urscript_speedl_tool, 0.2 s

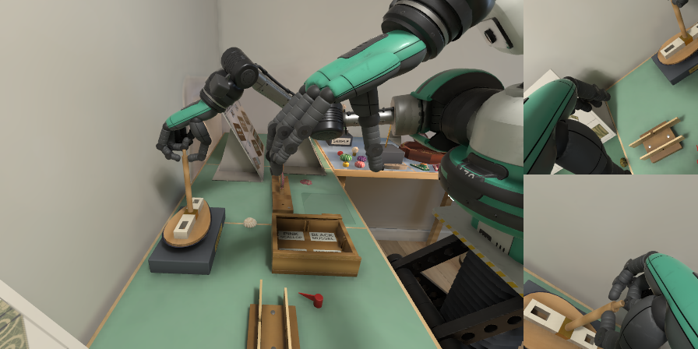R -158 196 491, -6 100 0, -100 -6 2, 6, tips 18 32 106, 19 61 108, 6 44 73, -10 41 65, -22 40 58. L 80 103 275, 0 100 0, 100 0 -3, 96, tips 15 12 123, 21 -106 124, 4 -106 125, -13 -107 122, -28 -104 102. Camera 406, 1 41 91, 100 -3 0

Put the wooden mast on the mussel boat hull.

speedl(in_tool([0.000, 0.000, 0.000, 0.00, 0.00, 0.00]), a=5) # right
rq_move(246) # right
set_thumb([-0.034, 0.009, 0.001]) # right
set_index([0.028, -0.014, 0.004]) # right
set_middle([0.000, 0.000, 0.000]) # right
set_ring([0.000, 0.000, 0.000]) # right
set_little([0.000, 0.000, 0.000]) # right
speedl(in_tool([0.000, 0.000, 0.000, 0.00, 0.00, 0.00]), a=5) # left
rq_move(0) # left
set_thumb([0.000, 0.000, 0.000]) # left
set_index([0.000, 0.000, 0.000]) # left
set_middle([0.000, 0.000, 0.000]) # left
set_ring([0.000, 0.000, 0.000]) # left
set_little([0.000, 0.000, 0.000]) # left
